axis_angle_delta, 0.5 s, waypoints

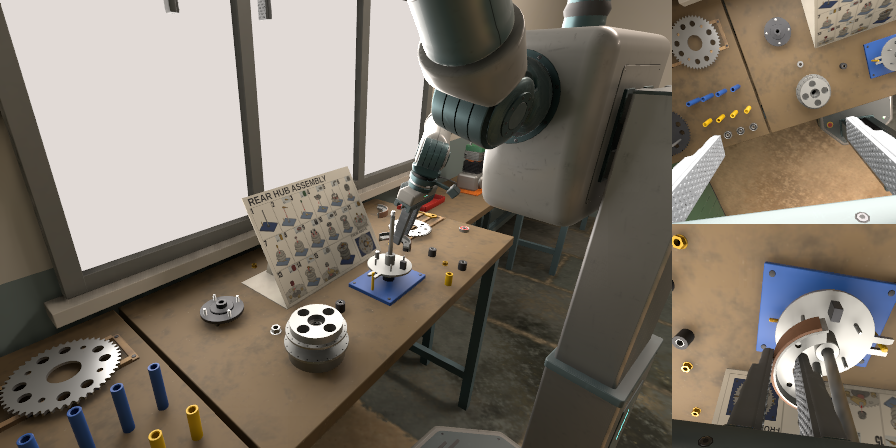R 399 6 124, 27 4 -96, -18 98 -1, 22. L 353 491 649, 0 0 -100, 0 -100 0, 128. Base. Camera -228 752 579, 71 -58 -40, -63 -78 1

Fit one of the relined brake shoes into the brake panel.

right position: -0.4 0.5 -0.6; rotation: -0.15 0.51 -0.85 0.5; gripper: 0.0
left position: 0.0 -0.1 0.0; rotation: 0.59 -0.79 -0.16 0.1
base: 0.0 0.0 0.0
